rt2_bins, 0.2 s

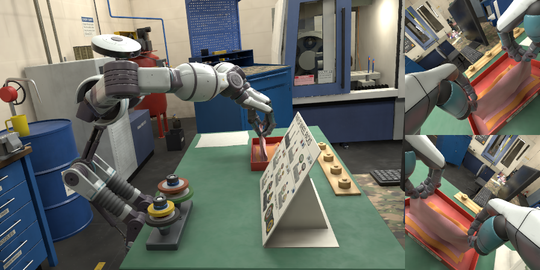R 798 -331 142, 0 0 -100, 100 5 0, 0, tips 22 51 150, 30 69 153, 6 68 152. L 817 -144 140, 0 0 -100, -96 29 0, 0, tips 22 -52 150, 30 -71 153, 6 -70 152. Base. Camera 668 -1687 546, -9 96 -28, 99 6 -11

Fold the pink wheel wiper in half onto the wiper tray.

0 124 128 128 128 128 128 255 128 128 128 128 128 128 128 128 128 124 128 128 128 128 128 255 128 128 128 128 128 128 128 128 128 128 128 128
